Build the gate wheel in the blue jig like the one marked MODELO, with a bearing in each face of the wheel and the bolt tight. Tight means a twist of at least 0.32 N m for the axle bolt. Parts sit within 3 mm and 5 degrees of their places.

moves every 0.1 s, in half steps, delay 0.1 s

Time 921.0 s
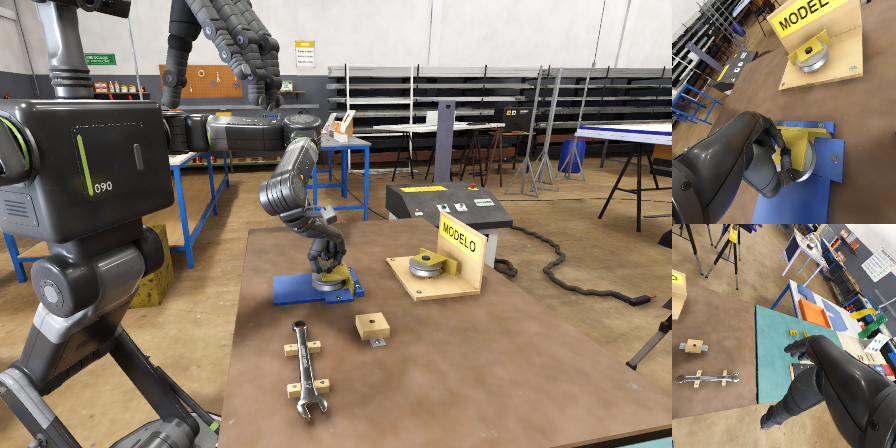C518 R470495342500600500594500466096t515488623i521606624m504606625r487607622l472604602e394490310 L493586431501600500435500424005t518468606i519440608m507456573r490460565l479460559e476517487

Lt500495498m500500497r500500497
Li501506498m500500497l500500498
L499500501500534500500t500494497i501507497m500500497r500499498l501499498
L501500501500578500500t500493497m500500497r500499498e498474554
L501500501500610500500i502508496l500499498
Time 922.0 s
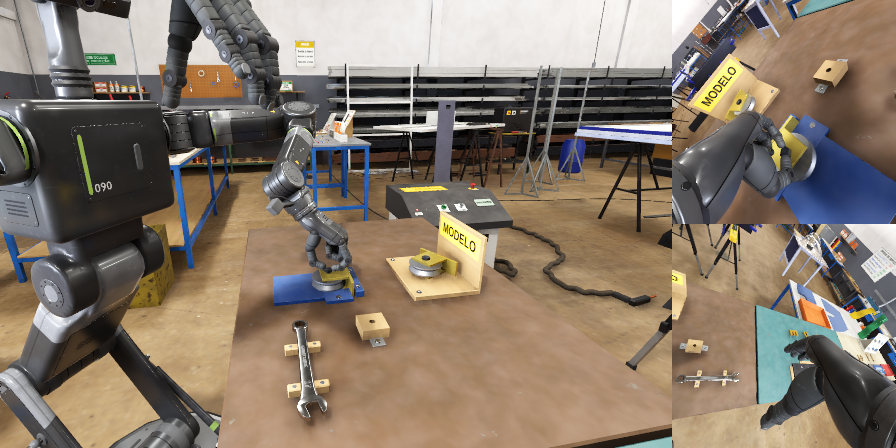C518 R470495342500600500594500466096t515488623i521606624m504606625r487607622l472604602e394490310 L494586431499600500405499531005t518468606i518440608m507456566r490458558l478459553e472509511

L500500500497596500500t501489494i502511494r499499499l500499499
L497500500497572500500e488466516
L497500500499550499500e496462496
L497500500500544500500i502512494m500500499r500499499l501500499
L497500500500542500500
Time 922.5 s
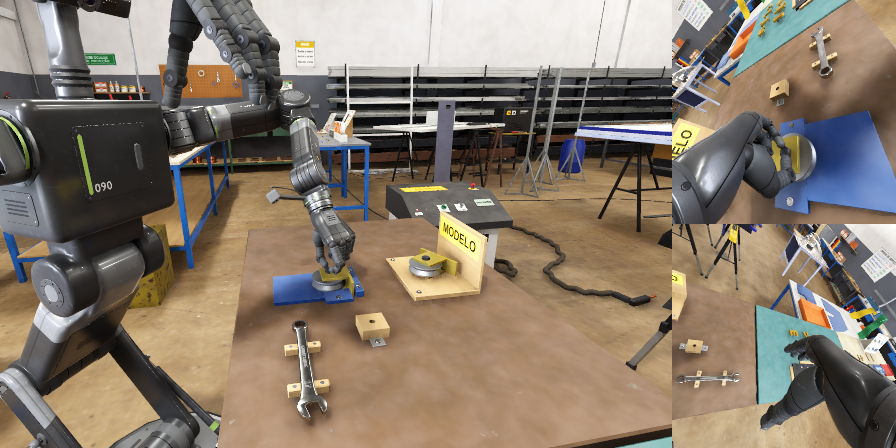C518 R470495342500600500594500466096t515488623i521606624m504606625r487607622l472604602e394490310 L494586431500600500449500586005t518467606i518440608m507455564r490457557l478458552e468499519

L499500501500542500500e502478485
L500500500500542500500e503514500
L500500500500544500500
Re500498500 L499500499500544500500e502568523
L499500499500544500500
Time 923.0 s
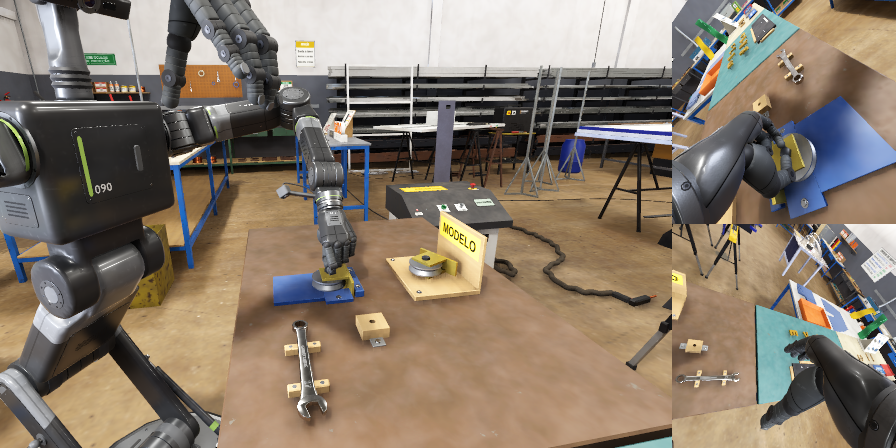C518 R470495342500600500594500466096t515488623i521606624m504606625r487607622l472604602e394490311 L495586430500600500480500598005t518468607i518440608m507455563r490457556l478458551e468500518

L500500500499546501500e501564510
L499500499500560500500
L499500499500580500500
L499500499500596500500
L496500498499608501500e529530419
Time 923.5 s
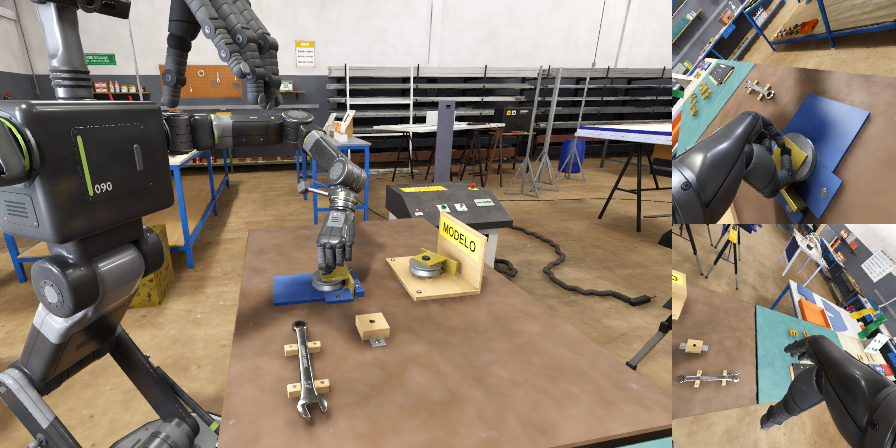C518 R470495342500600500594500466096t515488623i521606624m504606625r487607622l472604602e394490311 L494587430500600500542500591005t518468607i518440608m507455563r490457556l478458551e471517515

L496500498500616500500
L496500498500620500500e528512385
L496500498501620501500
L496500501501620501500e511502387
L496500501501608499500t500492496i502508496
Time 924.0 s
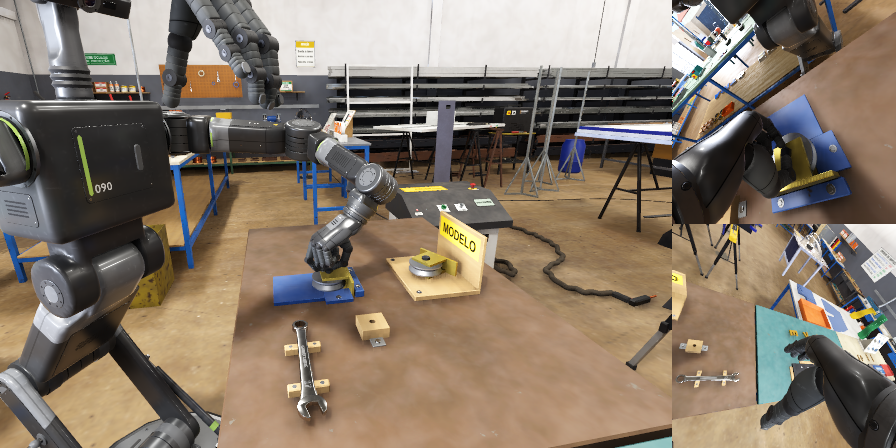C518 R470495342500600500594500466096t515488623i521606624m504606625r487607622l472604602e394490311 L494587430500600500598500522005t519468607i518440608m507455563r490457556l478458551e476520494

L497500500501566499500t500498499i500502499
L499500501503514500500t500501500i500499500
L500500503503456500500t500502500e499502528
L501500501501414499500t500503500i500497500
L503498503500394500500t500503500e493498590
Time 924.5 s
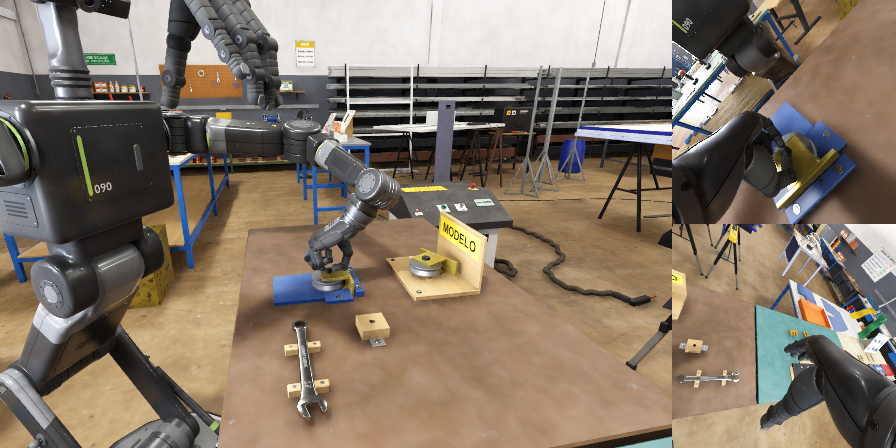C518 R470495342500600500594500466096t515488623i521606624m504606625r487607622l472604602e394490310 L494587430500600500600500503007t519469606i518439608m507455563r490457556l478458551e476520485

L501496504500390500500t500501500i500498500
L501496504500390500500i499498500m500500502r500501501l500501501
L501496504500388500500t499499500m500501505r500502504e474486602
L501496504499388499500i500499500m500501507r500500504l501502505
L500496503499394499500m500501507r500501504l501501505e473468577
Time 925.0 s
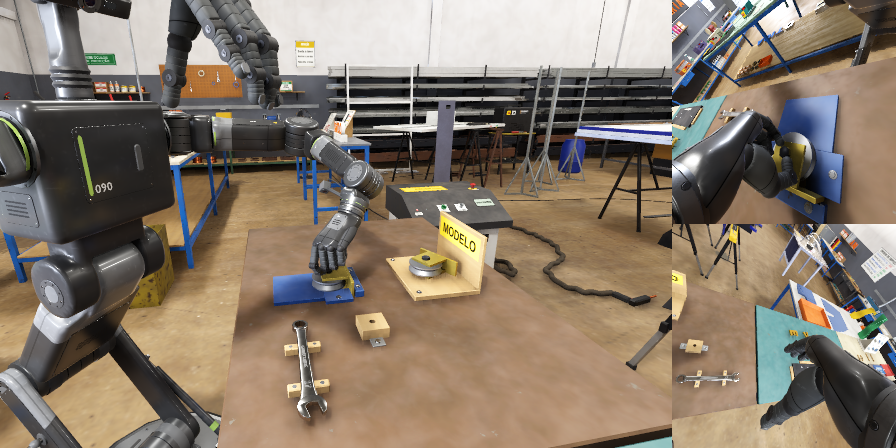C518 R470495342500600500594500466096t515488623i521606624m504606625r487607622l472604602e394490310 L494587430500600501556499583010t518470606i518436608m507456567r490458559l478459552e473519508

L499496501497408500500m500500505l500501503
L499496501497422500500m500500503r500500502l500500502e486454529
L499498501499430499500m499500502r500500502l500500502
L499498501500440500500r500500502e496434496
L497496503500446500500m500500501r500500502l500500502e498448491
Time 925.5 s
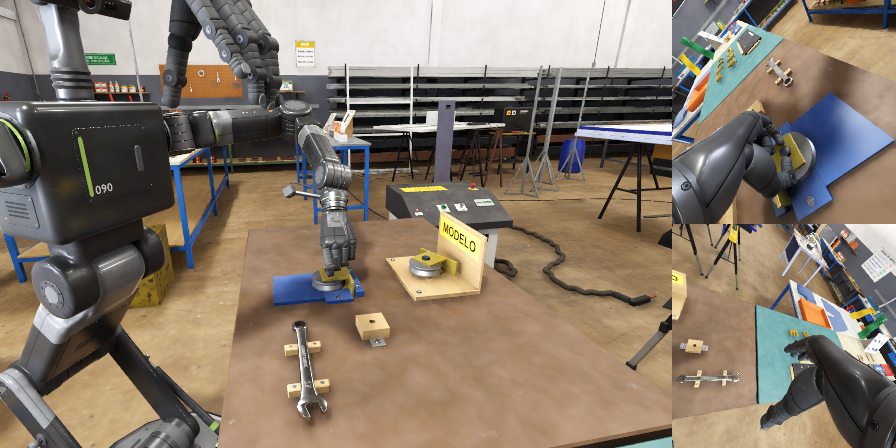C518 R470495342500600500594500466096t515488623i521606624m504606625r487607622l472604602e394490311 L495587431500600500486500599009t518470606i518436608m506457574r490458563l478460558e468508521

L497496503500450500500r500500502e497480500
L494500503500450500500e497522514
L499496501500442500500r500501501
L500498503500432500500
L501498501499426499500r500501501
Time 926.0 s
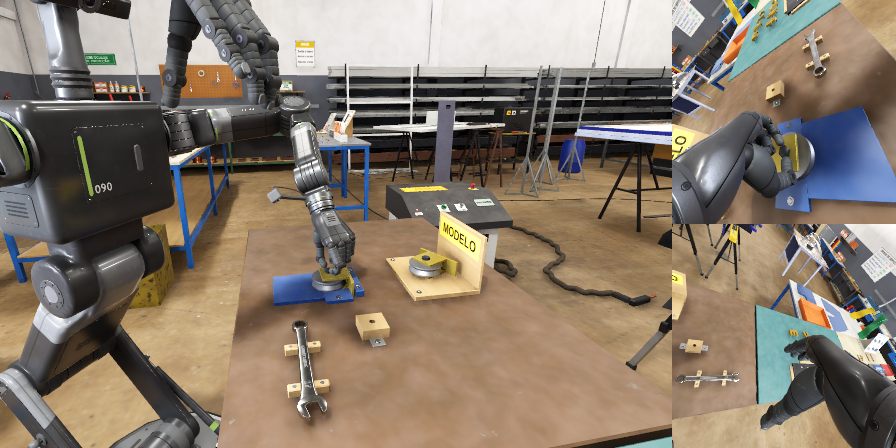C518 R470495342500600500594500466096t515488623i521606624m504606625r487607622l472604602e394490311 L494587431499600500443499582009t518470606i518436608m506457574r490459565l478460559e467506522

L499498501500414497500
L497496500501400499500
L496498498500392500500e532522425
L497498500500390500500
L496498501501390499500e528518401
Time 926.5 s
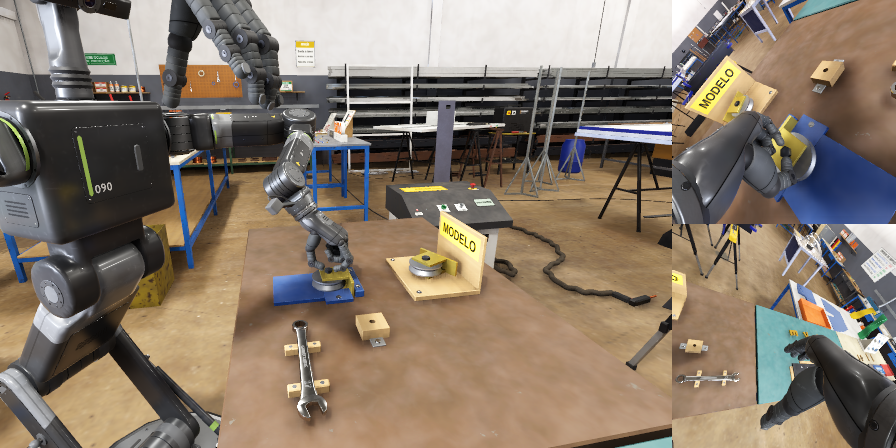C518 R470495342500600500594500466096t515488623i521606624m504606625r487607622l472604602e394490311 L494587431499600499400500505009t518470606i518436608m506457574r490460566l478460559e473515509

L494498500503390500500t500498500i500502500
L494498500503392500500t499495500i500505500
L493500501501394501500t499498500e510514410
L496500501503426500500t500501500i500505500e506492435
L499500501503464500500t501500499i500502499
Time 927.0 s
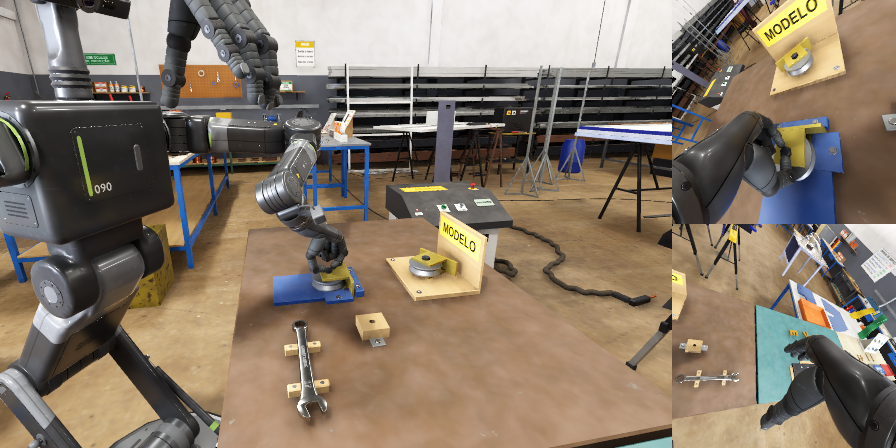C518 R470495342500600500594500466096t515488623i521606624m504606625r487607622l472604602e394490311 L494587431501600499432500427006t517468607i518440608m507457574r490460566l478460559e476518488

Lt501497498i501503498m500500498r500500498l501500499
Lm500500497r500500497l501500498
Lt501496499i501504499
L499498501t500496498i500505498m500500497r500500497l500500498
Lt500495498i501506498m500500497l500500498
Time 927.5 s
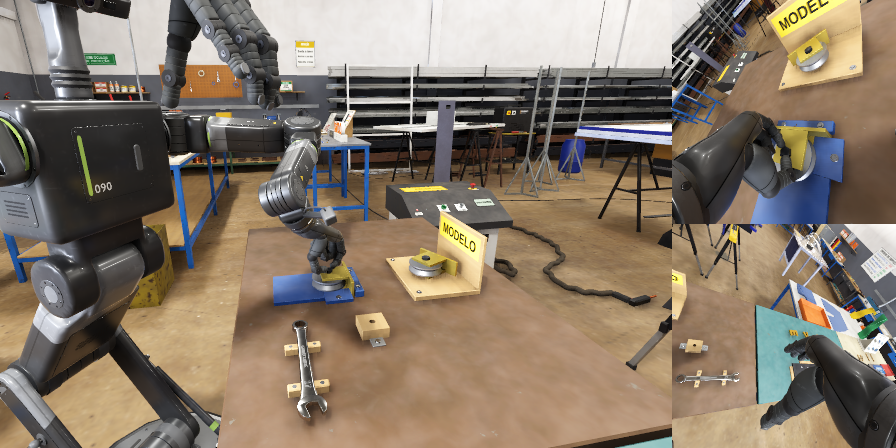C518 R470495342500600500594500466096t515488623i521606624m504606625r487607622l472604602e394490310 L493587431501600500435501424005t518468606i518440608m507456571r490460563l479460557e476518487

L499500501499518501500t500494497r500499498l500500498
L500500503499560501500t500493497i501507497m500500498r500499498l500499498
L501500501500598500500e494470568
L501500501500616500500t501492496i501508496m500499498r500499498l500499498
L501500501500620500500e480472597
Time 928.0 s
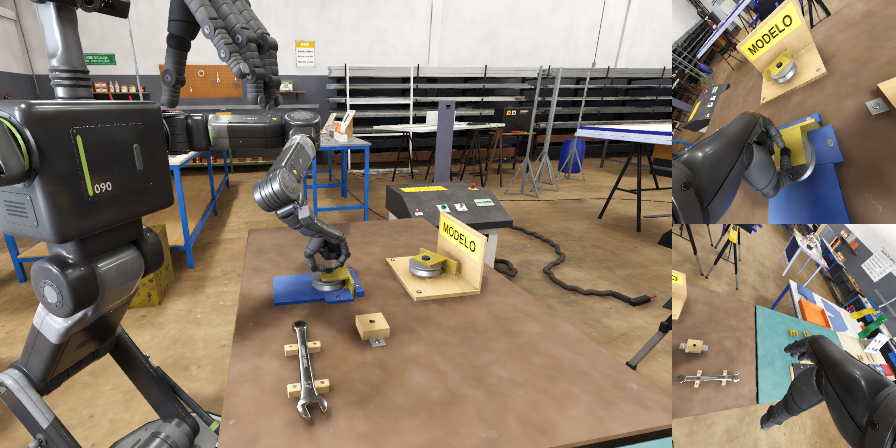C518 R470495342500600500594500466096t515488623i521606624m504606625r487607622l472604602e394490310 L494587431500600500408500461005t517468607i518440608m507456568r490459560l478459555e476515494

L501500501500620500500t501491495i502509495m500500498r500499498
L500500500500620500500e467480598
L500500500499614501500t501489495i502511495m500500498r500499498l500500499
L499500499499606501500e477468551
L499500499497582500500t501488494i502512494m500499498l500499498e485460522
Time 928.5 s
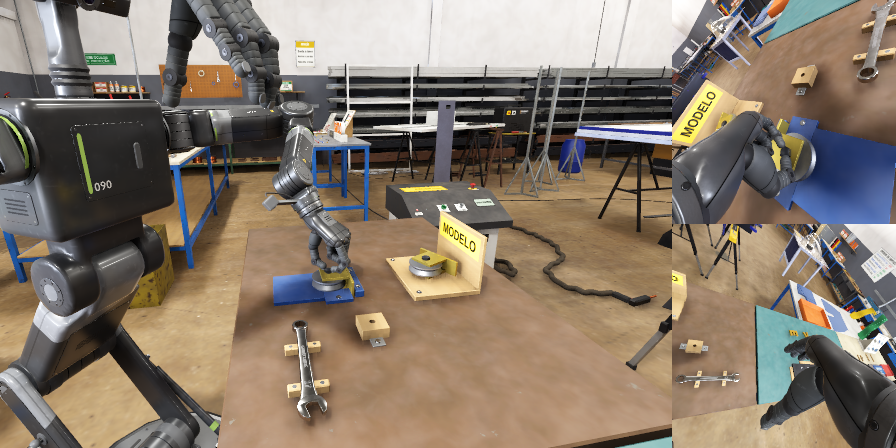C518 R470495342500600500594500466096t515488623i521606624m504606625r487607622l472604602e394490310 L494587431499600501419499559005t517468607i518440608m507456565r490458558l478459553e469509517

L497500500499560499500
L497500500500546500500
L497500500500544500500m500500499r499500499e501460483
L499500501499544501500e502474485
L500500500500544500500e501508501
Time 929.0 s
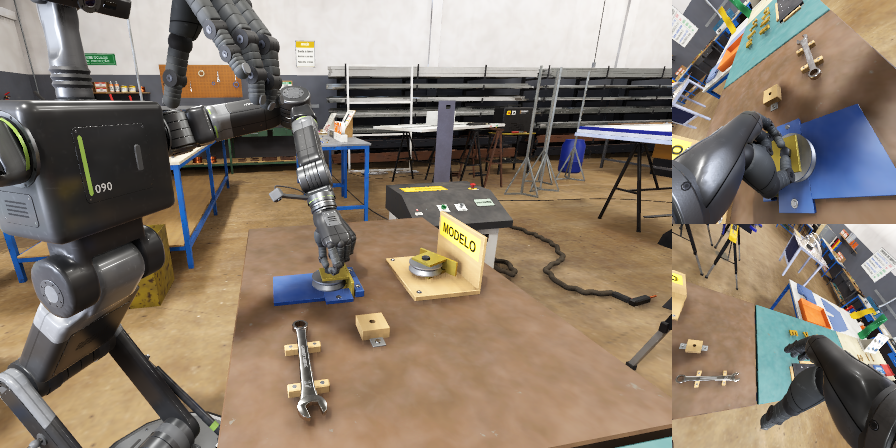C518 R470495342500600500594500466096t515488623i521606624m504606625r487607622l472604602e394490310 L494587431500600500458500591005t517468607i518440608m507455563r490457557l478458551e468499518

L500500500500546500500
Re500500500 L500500500500548500500e501564518
L499500499500548500500e499568517
L500500500499548499500
L499500499500562500500
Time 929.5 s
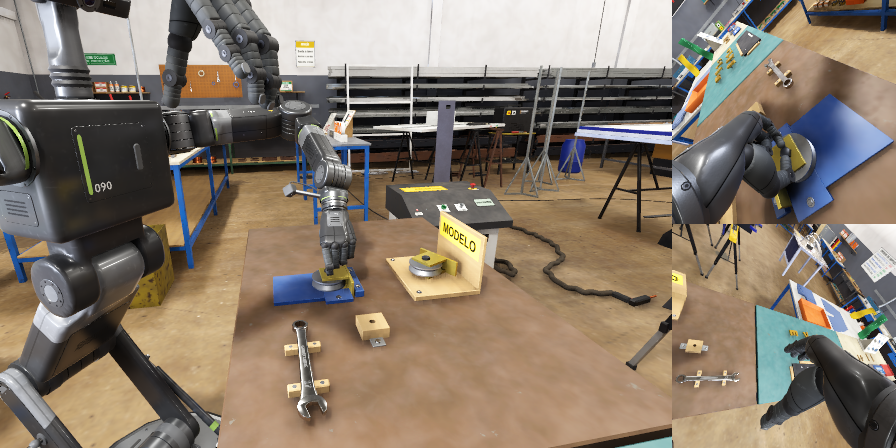C518 R470495342500600500594500466096t515488623i521606624m504606625r487607622l472604602e394490310 L494587430499600500497500600005t517468607i518440608m507455563r489457556l478458551e468508520

L499500499500582500500
L499500499500598500500
L496500498500610500500e529530416
L496500498500616500500
L496500498500620500500e526512386
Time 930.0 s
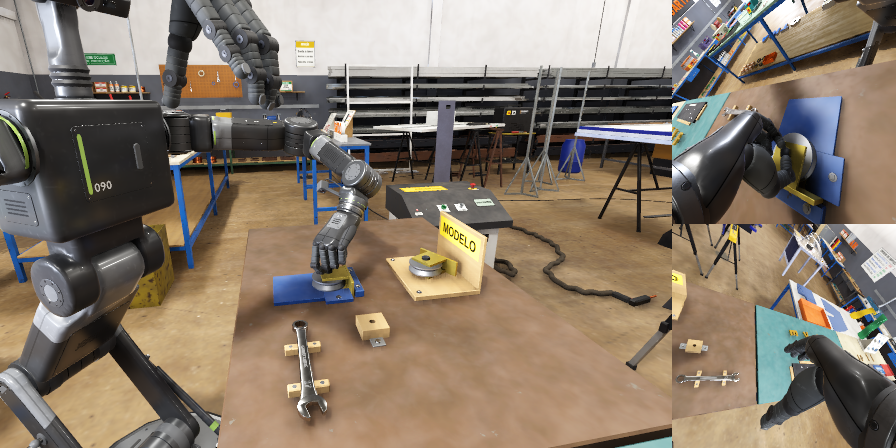C518 R470495342500600500594500466096t515488623i521606624m504606625r487607622l472604602e394490310 L494587430500600500575500566005t518468607i518440608m507455563r489457556l478458551e474520505

L496500498500622500500
L496500501500622500500e510500390
L496500501503604500500t500492496i501507497
L497500500503560500500t500499499i500501499
L499500501501508499500t500501500i500499500
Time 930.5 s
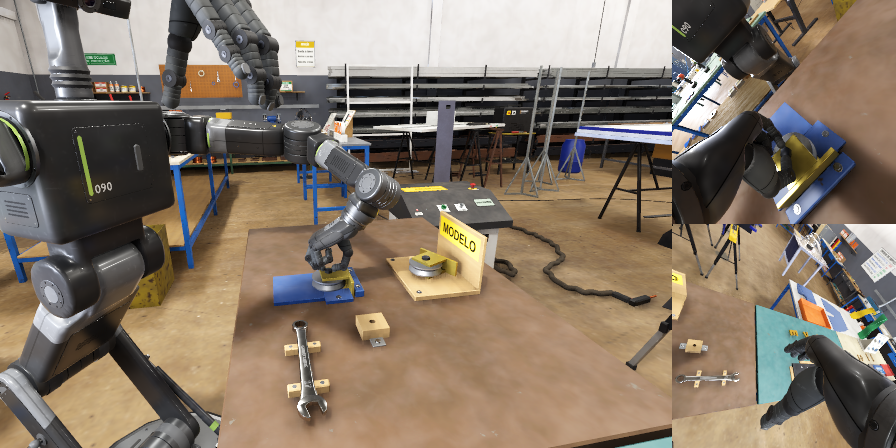C518 R470495342500600500594500466096t515488623i521606624m504606625r487607622l472604602e394490311 L493587430500600500599500486005t518468607i518440608m507455563r489457556l478458551e476520485

L500500500501450499500t500502500i500498500e499500534
L500500503501412499500t499503500i499497500
L503498506501394499500e493500590
L503498506500390500500t500502500i500498500
L501496504500390500500t500501500e482492598
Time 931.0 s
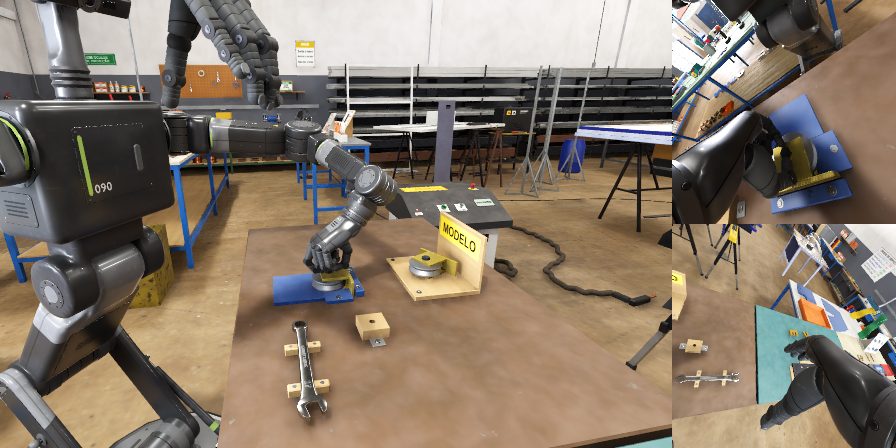C518 R470495342500600500594500466096t515488623i521606624m504606625r487607622l472604602e394490310 L494587429500600501591499542010t518471607i518437608m507455563r489457556l478458551e476521494

L501498504500390500500t500499500i500499500m500501504r500500502l501502502
L501496504500390500500m500501506r501503504l500501503e472476591
L500498503499396499500m500500506r500502506l501502506
L500496503499410499500m500500506r500501503l500500504
L499496501499422499500m500500505r500500502l500500502e486452529
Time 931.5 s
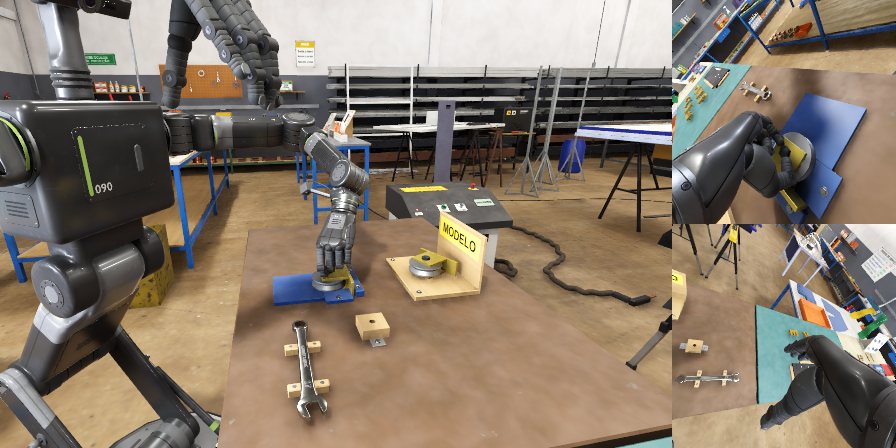C518 R470495342500600500594500466096t515488623i521606624m504606625r487607622l472604602e394490310 L494587430500600501522499598010t518470607i518436608m507456569r490460561l478460556e470516517

L499496501499430499500m500501504r500501503l500500502e492434512
L499496501499438499500
L497498503500444500500r500500502e497462497
L497496503500448500500r500499502l501500501e497492506
L497498503500446500500
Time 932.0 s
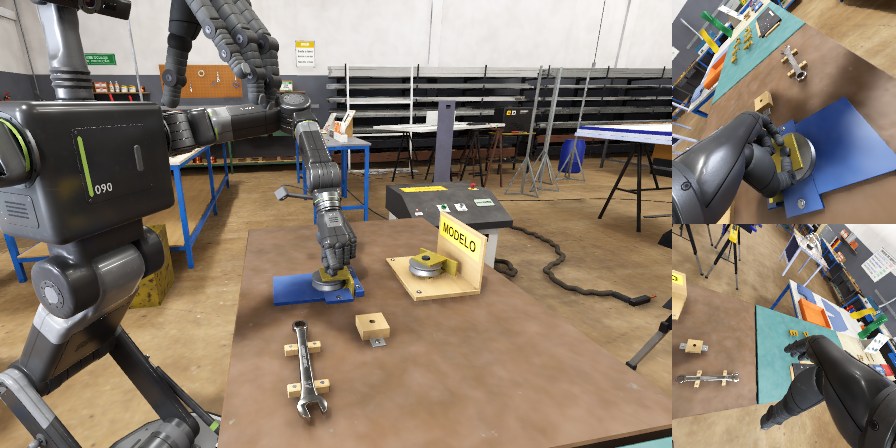C518 R470495342500600500594500466096t515488623i521606624m504606625r487607622l472604602e394490311 L495587431500600501467499594009t518470607i518436608m507457574r490460565l478460558e468504520

L499500501500438500500
L499500501500430500500l500501501
L500496500499422499500
L499496501499410499500e517528465
L497496500500398497500
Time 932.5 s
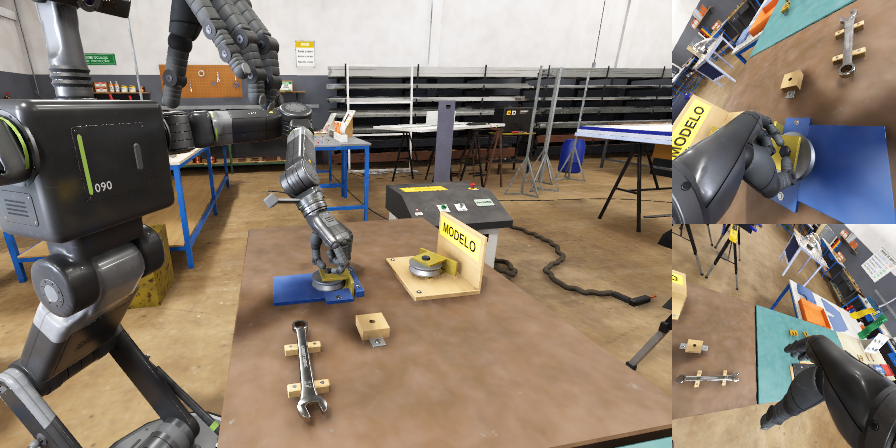C518 R470495342500600500594500466096t515488623i521606624m504606625r487607622l472604602e394490310 L494587431499600500415500553009t518470607i518436608m507457574r490460566l479461560e469511519

L497498500501390499500e533516418
L496498501501390499500
L496498501503390500500e527518405
L494498500501392501500t500497500i500503500
L494498500501390501500t500495499i501505500e513526407
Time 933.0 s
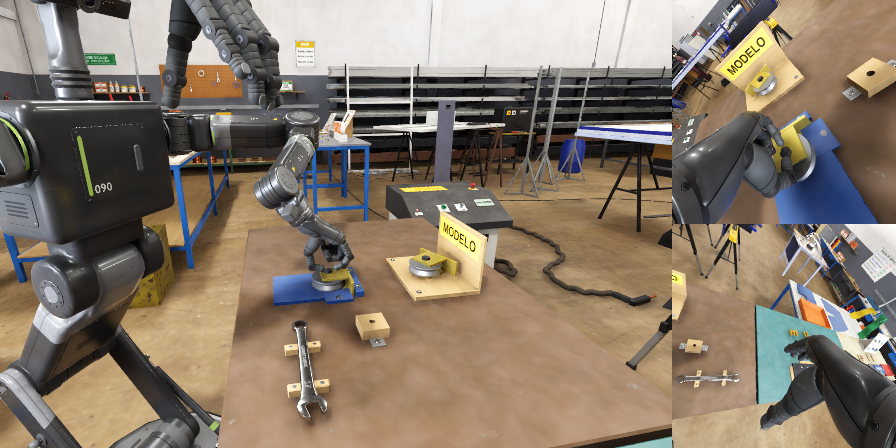C518 R470495342500600500594500466096t515488623i521606624m504606625r487607622l472604602e394490311 L494587431500600499404500471009t518470607i518436608m507457574r490460566l479461560e474515502

L494500500503400500500t500498500e508506417
L496498501503438500500t500501500i500501500
Lt501496498i500503498m500500499r500500499l500500499
Lt500497498m500500498r500500497l501499498
Lt500496498i500503498m500500497l501500498
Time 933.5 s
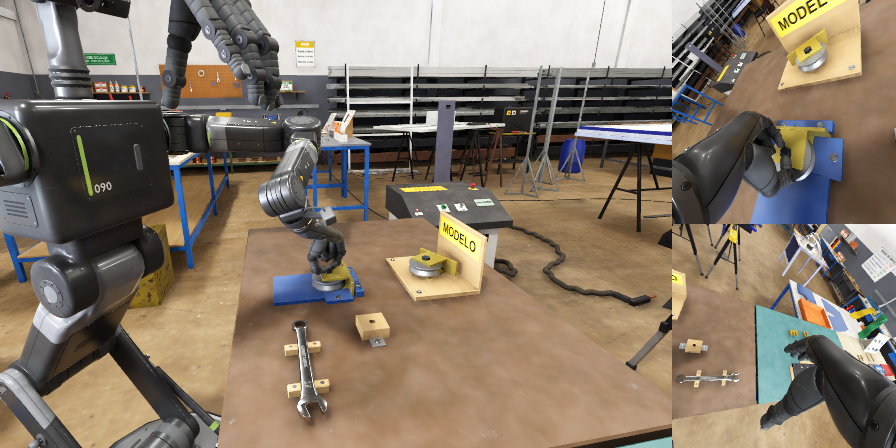C518 R470495342500600500594500466096t515488623i521606624m504606625r487607622l472604602e394490310 L493587431501600500435500424005t518468606i518439607m507457573r490460566l478461559e476518487

Lt500496498i501504499r500500497l501500498
Lt500495498i501505498m500500497r500500497l500500498
Lm500500497l500500498
L499500501500526500500m500500497r500500497l500500498
L501500501500570500500m500500497l501499498e498474545
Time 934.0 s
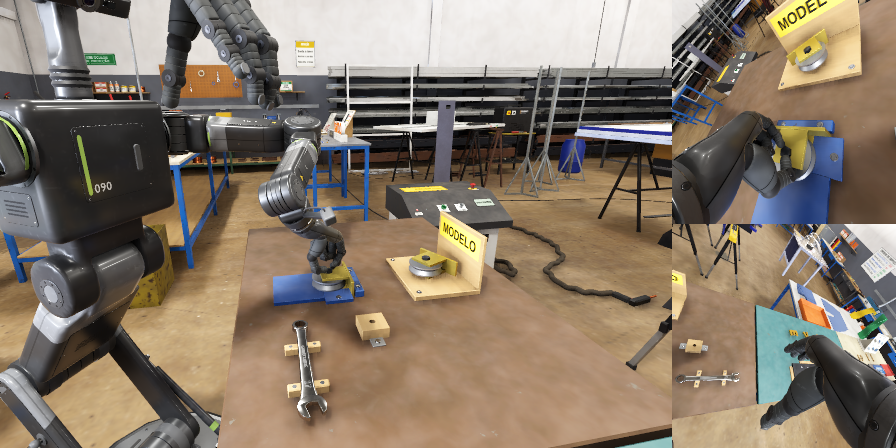C518 R470495342500600500594500466096t515488623i521606624m504606625r487607622l472604602e394490310 L493587431500600500433500425004t518468606i518440607m507457569r490460561l479461556e476518487

L501500501499604501500t501494498i501506498m500500497r500499497l501499498
L501500501499616501500t501493497i501507497m500500497l500499498e486470589
L501500501500616500500t501492496i501508497r500499498l500500498
L501500501500616500500t501491495i501509496m500499498r500499498l500499498e473476598
L500500500500614500500t502490495i502510496
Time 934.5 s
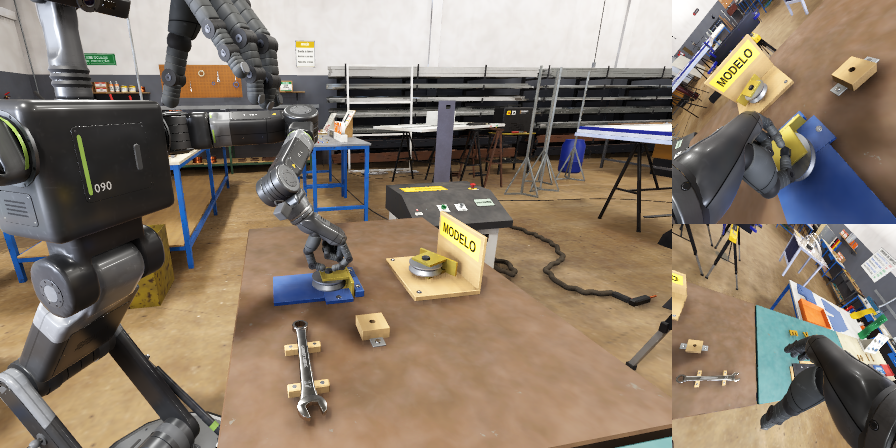C518 R470495342500600500594500466096t515488623i521606624m504606625r487607622l472604602e394490310 L494587431500600500400500506004t517468606i518440607m507457564r490459558l479460552e474511505

L500502500499612501500t501489494i502510495m500499499r499499499l500499499e470476574
L499502499499602501500i502511495r499499499
Re500498500 L499502499497580500500t502488494e486466521
L497502500497562500500r500499499
L497502500500556500500e501450477
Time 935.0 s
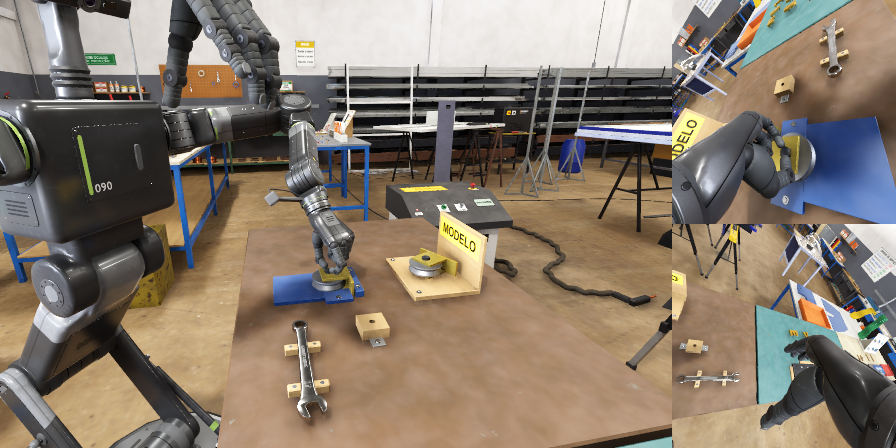C518 R470495342500600500594500466096t515488623i521606624m504606625r487607622l472604602e394490311 L494587431500600500439500579005t517467606i518440607m507456563r490458556l478458551e468505520

L497502500501552501500e504456472
L499500499500548500500e503486486
L499500499500542500500
L499500499500542500500e502558520
L499500499500542500500
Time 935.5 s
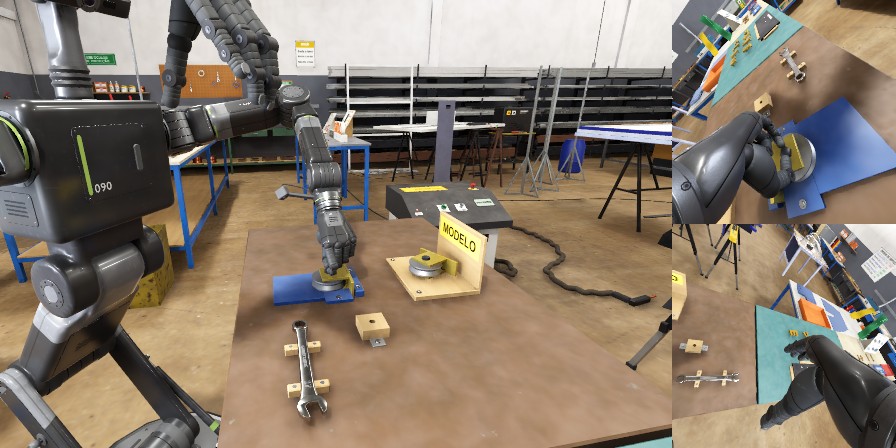C518 R470495342500600500594500466096t515488623i521606624m504606625r487607622l472604602e394490310 L495587430500600500480500598005t517468607i518440608m507456563r490457556l478458551e468502519

L499502499499544501500e501570513
L499502499501560501500e504582499
L497502497501582501500
L496502498500600500500
L496502498499610501500
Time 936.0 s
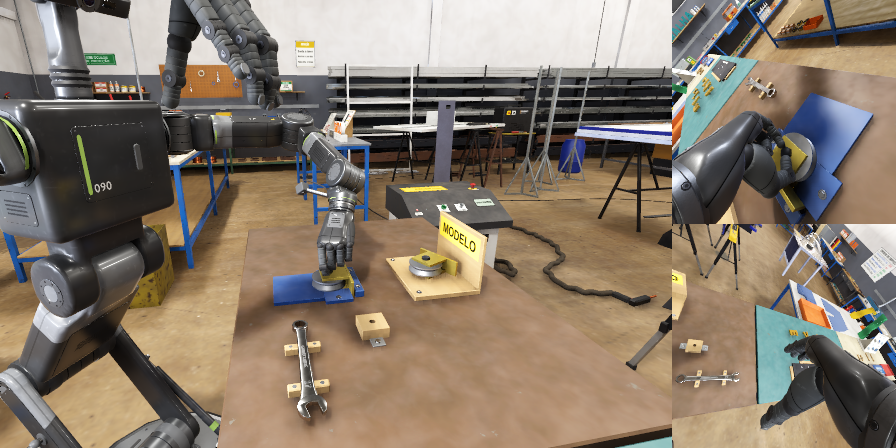C518 R470495342500600500594500466096t515488623i521606624m504606625r487607622l472604602e394490310 L495587430500600501530499595005t518468607i518440608m507456563r490457556l478458551e469517518

L496502498500616503500
L496500498501616501500e526514392
L496500498501594501500t500494497i501506497
L497500500501552501500t500500501i500501500
L499500501500494500500t500501500i500499500
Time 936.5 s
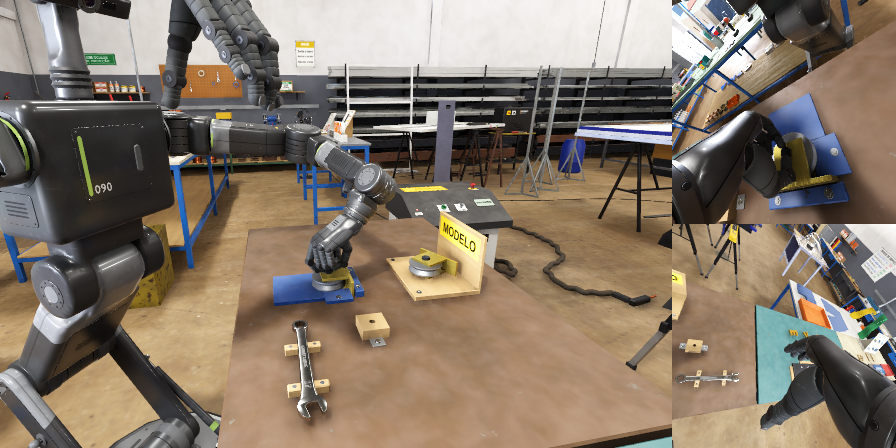C518 R470495342500600500594500466096t515488623i521606624m504606625r487607622l472604602e394490311 L494587429500600500594501534005t518468607i518440608m507456563r490457556l478458551e475523495

L499500501501438499500t500502500i500498500e491494555
L500500506503402500500t500503500i500497500
L500498506500388500500i500497500e474486599
L500498506499390501500t500501500m500501503r500501502l500501501
L500496503497394500500e473468577
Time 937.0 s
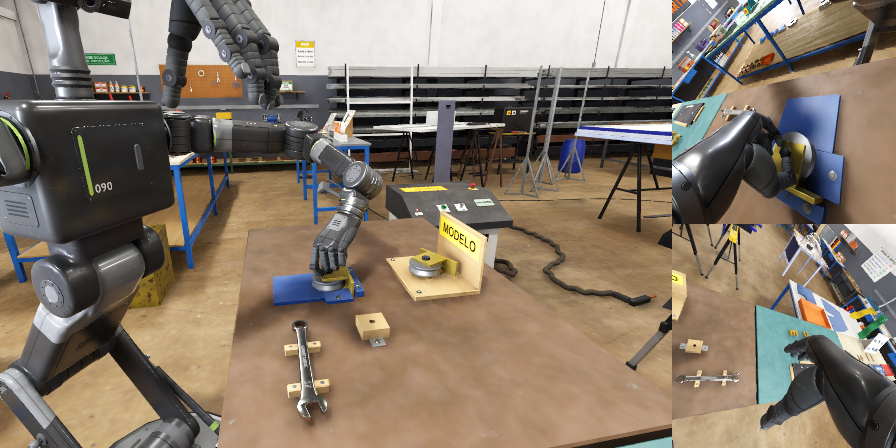C518 R470495342500600500594500466096t515488623i521606624m504606625r487607622l472604602e394490310 L494588430500600501553499584010t518471607i518437608m507456563r490457556l478458551e472521509

L500496500499404499500l500500501
L499496501500420500500m500500503r500500502l501501502e486450532
L497496500500434500500m500500505r500502503l501502503
L497498503500440500500m500500506r500503504l501501505
L496498501500442500500m500500505r500502504e494482511
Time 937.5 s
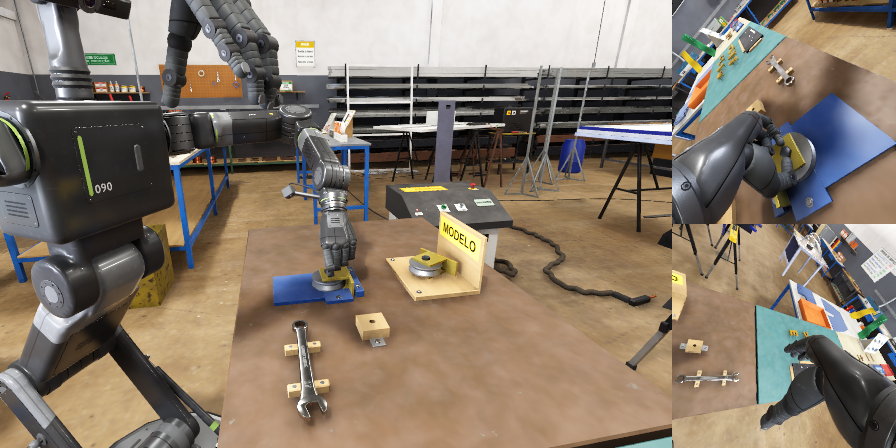C518 R470495342500600500594500466096t515488623i521606624m504606625r487607622l472604602e394490311 L495587430500600501484499599010t518471607i518436608m507457570r490459560l479461554e468511522

L496498501500440500500r500500502l500500503e494514514
L497498503500438500500r500500502e492544518
L499496501499436499500m499500501r500500502l500500502e492558515
L500500503499422499500e497572500
L499498501501404499500r500499502
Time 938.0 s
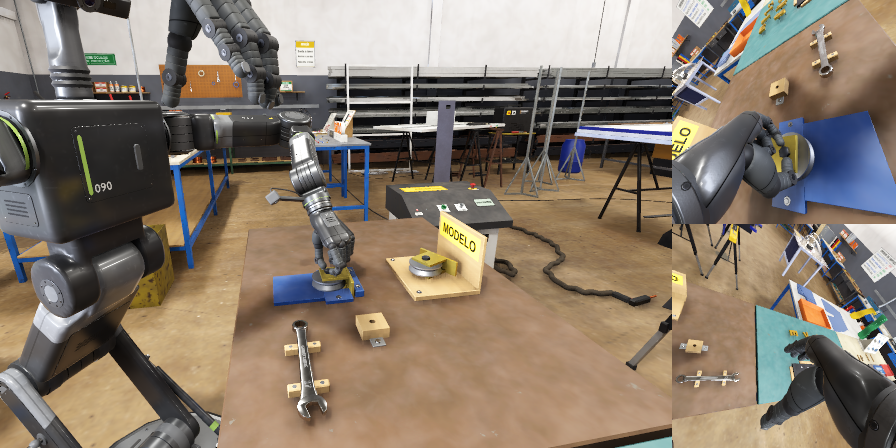C518 R470495342500600500594500466096t515488623i521606624m504606625r487607622l472604602e394490310 L494587431499600500436500577010t518471607i518436608m506457574r490461564l478461559e466516525

L499496501501390499500
L499496499500388497500t500498499i500501500
L496498498501386499500t499494499i500505500
L494498500501390499500e527532402
L496498501501420499500t500501500i500505500
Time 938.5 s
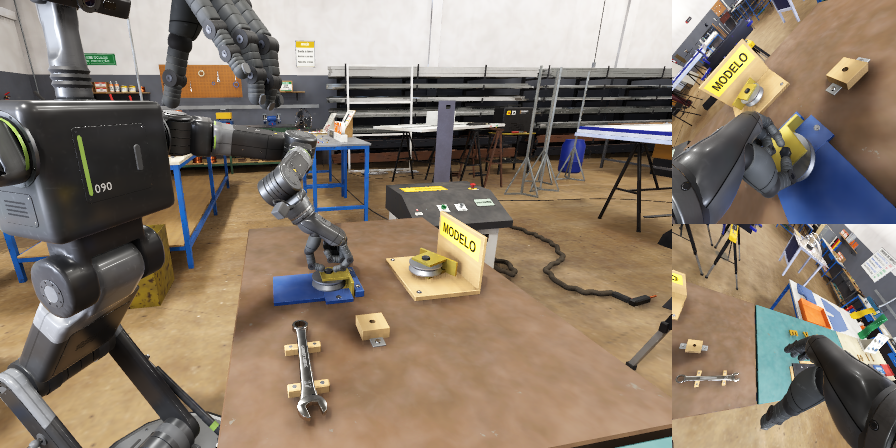C518 R470495342500600500594500466096t515488623i521606624m504606625r487607622l472604602e394490311 L494587431500600499401500484006t517468607i518439608m506457574r490460566l478461559e472530506

L496500501503462500500t501498498i500503498
Lt502497498i501503498m500500498r500500498l501500498
Lt501496498i501503498r500500497
Lm500500497l500500497
L499500501500500500500t500496498i501505498m500500497r500499498
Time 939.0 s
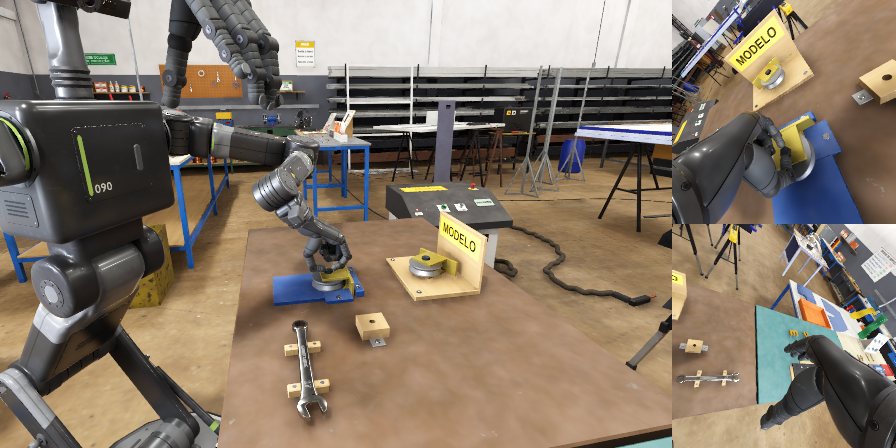C518 R470495342500600500594500466096t515488623i521606624m504606625r487607622l472604602e394490310 L494587431500600500406500467005t518468606i519439607m506457572r490460564l479460558e473531502

Li501506498r500499498l500499498
L499500501500512500500t500495498m500500498r500499498
L500500500500552500500t500494497i500507497m501499498r500499498l500499498
L501500501500590500500e482470578
L501500501500610500500t501493497i501508497m500499498r500499498
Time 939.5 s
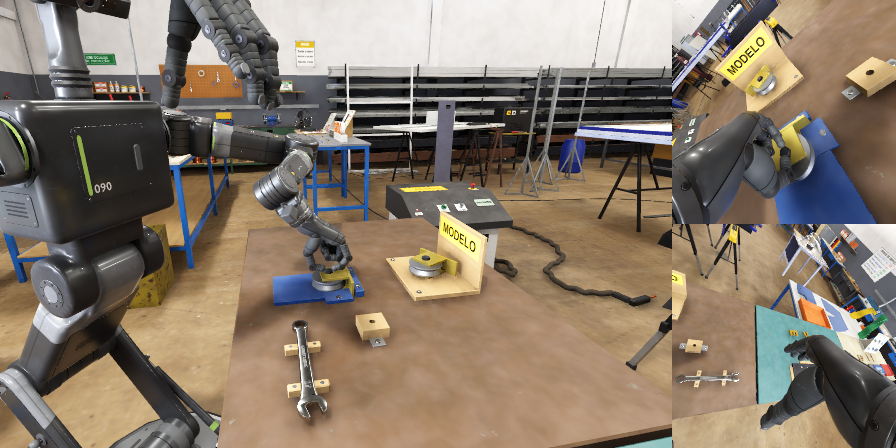C518 R470495342500600500594500466096t515488623i521606624m504606625r487607622l472604602e394490311 L494587431500600500401500488005t517468606i518439608m506456568r490459561l478459555e472530505

L501500501500614500500
L500500500499614501500t502491496i502509496m500500498r500500498l500500499e468472575
L500502500499608501500e478458553
L499502499497594500500t502490495i502510495m500500498r499500498l500500498
L497500500499580499500
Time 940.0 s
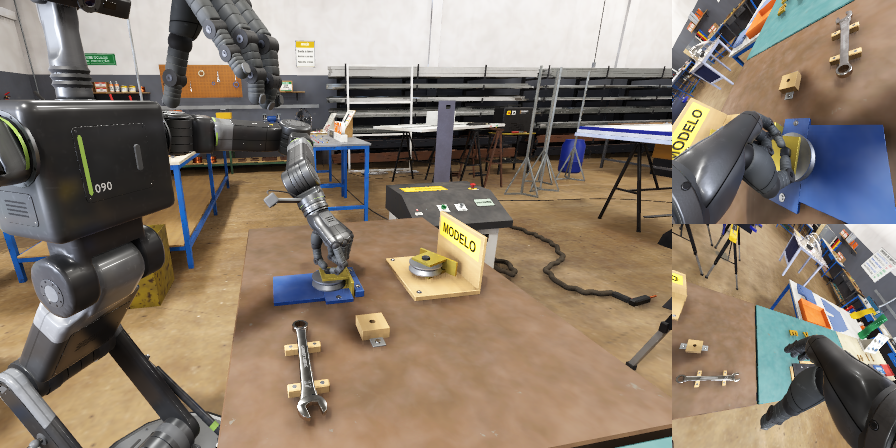C518 R470495342500600500594500466096t515488623i521606624m504606625r487607622l472604602e394490311 L494587431499600501433499574005t517468606i519440608m507456566r490458558l478459553e466521524

L497500500499572499500t502489494i502511494m500499498r500499498l500499499
L499500499500570500500
L499500499499568501500
L499500499499568501500e508528482
L497500497497578500500e508558473
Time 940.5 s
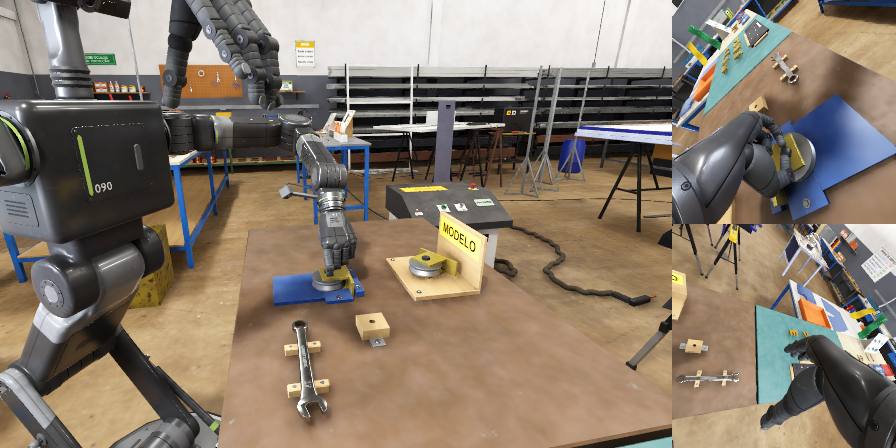C518 R470495342500600500594500466096t515488623i521606624m504606625r487607622l472604602e394490310 L495587430499600501494499600005t517467606i520440607m507455564r490457556l478458552e467519523

L496500498499592499500e515566454
L496500498500602500500
L496500498500608500500
L496500498499612501500
L494500500499614501500e529500392
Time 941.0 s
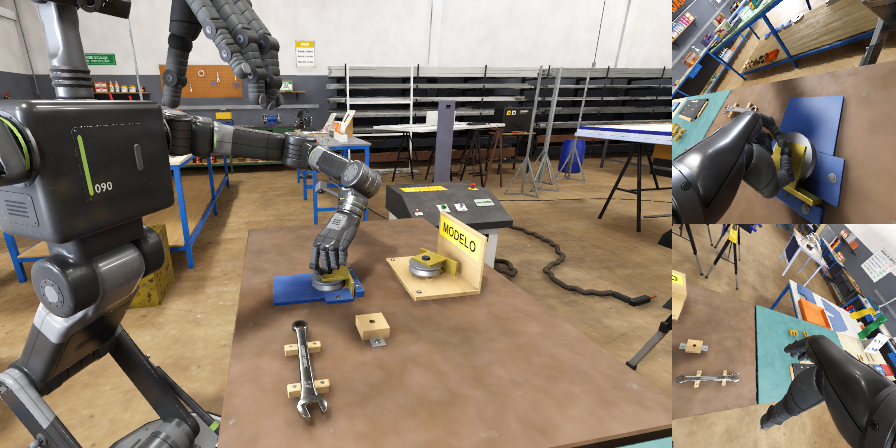C518 R470495342500600500594500466096t515488623i521606624m504606625r487607622l472604602e394490310 L494587430500600500573500568005t517467606i520440607m507455563r490457556l478458552e472530506

L494498500500590500500t501494497i500506497
L497498500500550500500t501500500i500501500
L497500500500494500500t500501500i500499500
L499500501500438500500t499502500i500498500
L500500506501402499500t499503500i500497500e479500593
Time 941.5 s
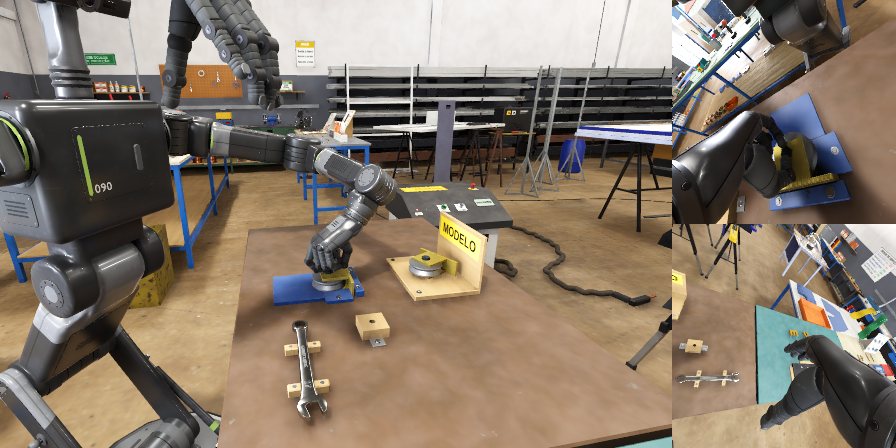C518 R470495342500600500594500466096t515488623i521606624m504606625r487607622l472604602e394490310 L494587429500600500590500543006t518468606i520440607m507455563r490457556l478458552e474529497

L500498506500390500500
L501496504500390500500
L500496503499394501500i499499500m500501503r500501502l500500501e470482579
L500498503497402500500m500501506r500502504l501502504
L500496503499412499500i498499500m500502507r500501503l501502505
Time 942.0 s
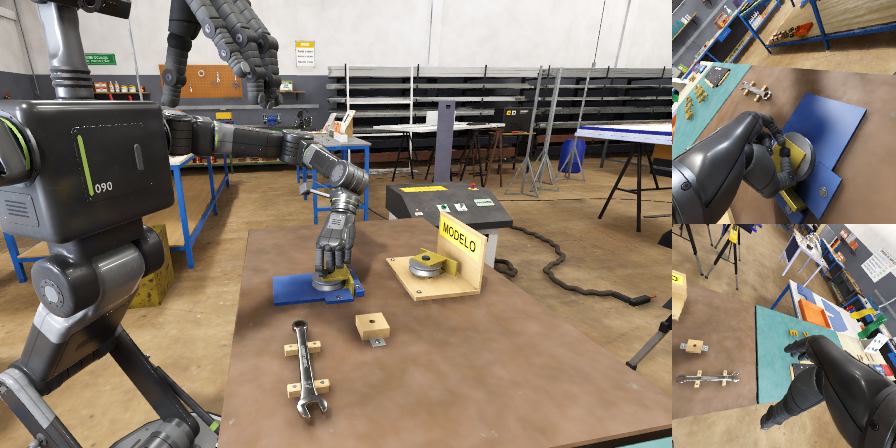C518 R470495342500600500594500466096t515488623i521606624m504606625r487607622l472604602e394490310 L494588430499600501521499598010t517471606i519437608m507455565r490458557l478458552e468527518

L499498501499420499500m500500506r500503504l501502504
L497498500500424500500m500500505r500501505l500500503e489496521
L496498501500422500500l500500502e487528515
L497498503500420500500r500499503l500500502e486558505
L500496503499414499500e488572492
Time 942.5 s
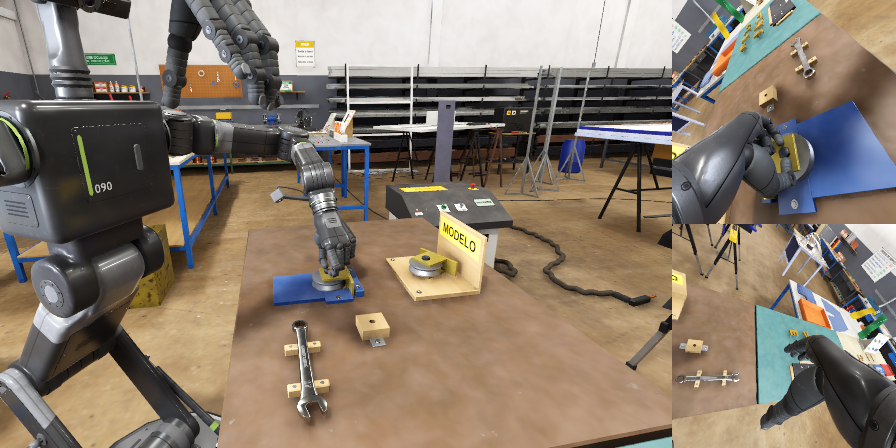C518 R470495342500600500594500466096t515488623i521606624m504606625r487607622l472604602e394490310 L494588431499600500447499585010t517471606i518436608m507456574r490460565l478460558e463529527

L500498503500402497500r500500501
L499498501501392499500
L497498500501386499500
L497496500501386499500t500495500i500505500
L496498501501386499500
